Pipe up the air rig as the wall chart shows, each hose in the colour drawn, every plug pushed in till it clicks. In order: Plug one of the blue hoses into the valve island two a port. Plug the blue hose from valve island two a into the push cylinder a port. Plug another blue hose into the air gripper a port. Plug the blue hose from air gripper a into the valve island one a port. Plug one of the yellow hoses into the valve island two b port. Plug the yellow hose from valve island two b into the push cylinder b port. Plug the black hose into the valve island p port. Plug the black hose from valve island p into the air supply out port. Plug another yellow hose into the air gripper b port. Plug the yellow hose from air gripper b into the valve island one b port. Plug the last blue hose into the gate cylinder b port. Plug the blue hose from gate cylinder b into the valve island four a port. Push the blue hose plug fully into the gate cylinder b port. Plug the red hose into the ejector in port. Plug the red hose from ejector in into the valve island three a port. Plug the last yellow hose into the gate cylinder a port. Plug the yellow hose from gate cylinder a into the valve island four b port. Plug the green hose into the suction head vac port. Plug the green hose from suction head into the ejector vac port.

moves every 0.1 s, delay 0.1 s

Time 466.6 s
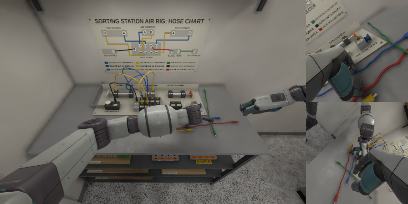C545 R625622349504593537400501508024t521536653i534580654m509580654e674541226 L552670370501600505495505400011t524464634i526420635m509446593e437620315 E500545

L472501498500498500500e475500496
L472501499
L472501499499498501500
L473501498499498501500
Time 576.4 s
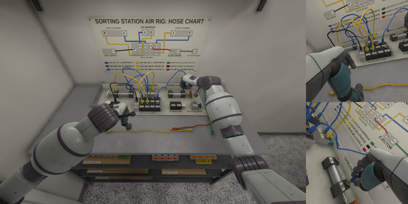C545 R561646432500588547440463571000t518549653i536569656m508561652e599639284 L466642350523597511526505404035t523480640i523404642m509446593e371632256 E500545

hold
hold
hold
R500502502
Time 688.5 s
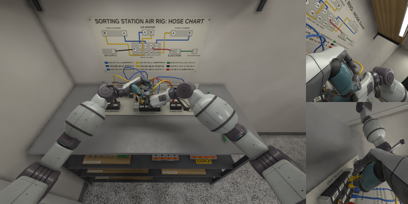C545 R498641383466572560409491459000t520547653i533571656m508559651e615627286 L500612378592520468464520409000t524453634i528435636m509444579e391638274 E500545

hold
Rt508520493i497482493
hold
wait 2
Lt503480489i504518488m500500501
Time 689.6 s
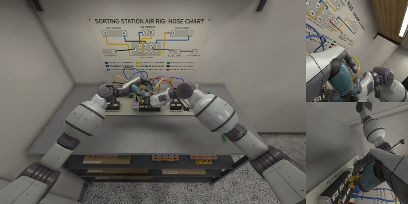C545 R498641383466572560409491459000t521547653i534571655m508559651e615627286 L500612378592520468464521409016t523467638i525418640m509444587e391638274 E500545

L491500500t501504500
L482498500m500500501e489495496
R500500500 L471497500
L463497499
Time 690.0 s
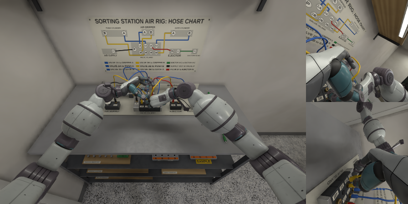C545 R498641383466572560409491459000t521547653i535571655m508559651e614627286 L496612378592520468464521409035t522480640i523404641m509445592e389637273 E500545

R501500499498504501500 L458501493501500502500
R502497498496509502500 L459505486501500505500
R503496497495514503500 L470512475503499511500
R504495498495516503500 L482518468505499516500
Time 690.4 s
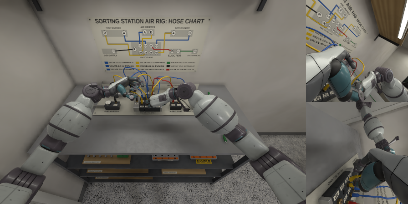C545 R499641383468573560407489465000t521547653i535571655m508559651e615628285 L480612375592524468464520409035t523480640i523404641m509446593e380634266 E500545

R505495498494517503500t509520493i495481492 L491524464506499519500e460476475
R505495498494518503500 L494526467505499520500e463474478
R505496499494518504500 L497523474505499520500e470474486
R504495499494518504500 L499515483506498519500e477475496
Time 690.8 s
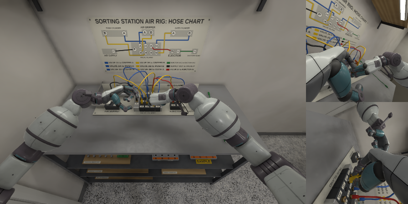C545 R501639383480578560402483489000t521546653i534571655m508558651e615631281 L474622362583548473461517410035t523480640i523404641m509446593e364625256 E500545

R505496499494518503500 L499513488506498519500
R504497499494518503500 L500514489506499520500
R504495500494518503500 L500513490506499520500
R504496500494518503500 L500514491505499520500
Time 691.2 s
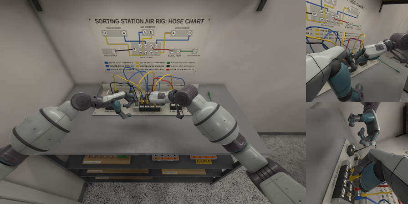C545 R504638382490582556404478516000t521546653i533571655m508558651e611637277 L473630356567571480459513410035t523480640i523404641m509446593e356616255 E500545

R504498500494518503500 L500515491505498519500
R504497501494518503500 L500515491506498519500
R503498502494518503500 L500514491506499518500
R502497502494518503500 L501512492505499517500
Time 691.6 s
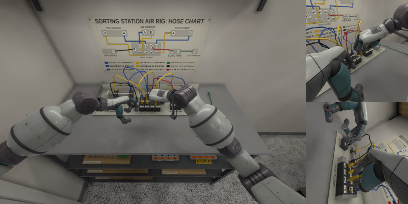C545 R506637382499587549412476542000t521546653i533571655m508558651e603642275 L472637353546588487458509409035t523480640i523404641m509446593e355613257 E500545

R502498503494518502500 L500510494504499514500
R503499504494518502500 L500508496503499511500
R505501508494516502500 L500504498
R507504514495513502500 L501502499
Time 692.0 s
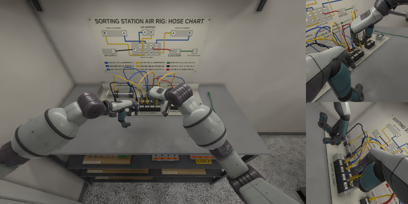C545 R508636383507591540427477565000t521546653i533571655m508558651e593647275 L471641350528596494458506409035t523480640i523404641m509446593e357614260 E500545

R506509523497508501500
R503514528
R501514527
R500510521
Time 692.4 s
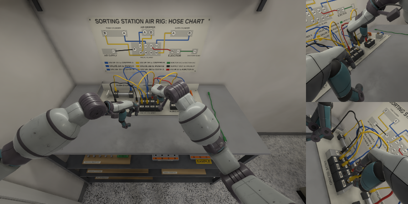C545 R510639391509594534437479575000t521546653i533571655m508558651e588647278 L472642350526596494458505409035t523480640i523404641m509446593e357614260 E500545

R499506511
hold
hold
Rt510519493
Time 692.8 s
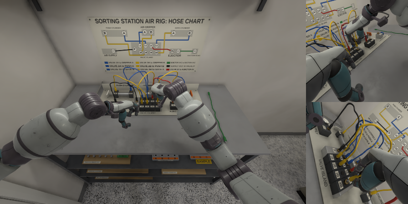C545 R510642396509593534436479574000t521546653i533571655m508558651e587646280 L472642350526596494458505409035t523480640i523404641m509446593e357614260 E500545

hold
hold
hold
hold
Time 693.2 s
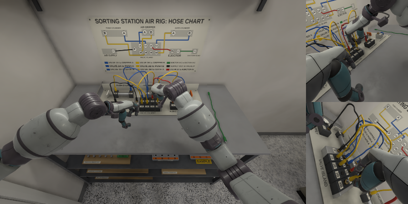C545 R510642396509593535436479574000t522546653i533571655m508558651e587646280 L472642350526596494458505409035t523480640i523404641m509446593e357614260 E500545

hold
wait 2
R500500500501500500500
R500501498505500499500
R500502497508500498500
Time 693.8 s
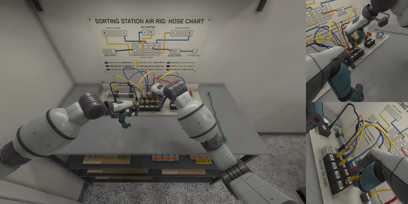C545 R510642396510593536436478574000t522546653i533571655m508558651e587646280 L472642350526596494458505409035t523480640i523404641m509446593e357614260 E500545

R500503496510500498500
R500502496511500498500
R500503496510500498500
R500504496510500498500
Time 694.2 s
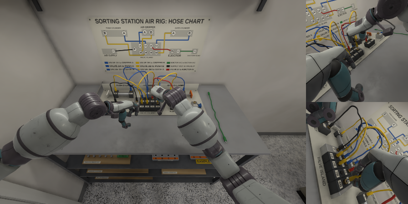C545 R510643395512587548436470570000t522546653i533571655m508558651e588649274 L472642350526596494458505409035t523480640i523404641m509446593e357614260 E500545

R500503497510500498500
R499504496511500498500
R499503497511500498500
R500504497510500498500
